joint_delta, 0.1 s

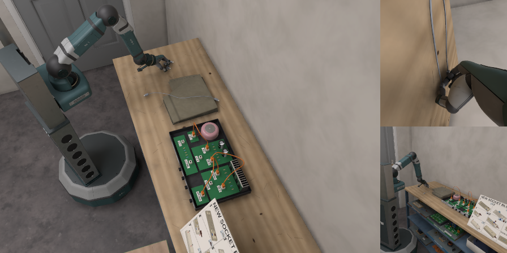R joints 9 54 112 -42 -58, 637 -109 2, 39 -58 -72, 83 56 0, 1, tips 18 34 106, 18 57 107, 7 44 72. Torso joints 649. Base. Camera -189 -1208 1410, 37 41 -83, 74 -67 0

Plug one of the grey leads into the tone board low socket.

R500500500502499499t503520488i504481488m500500497
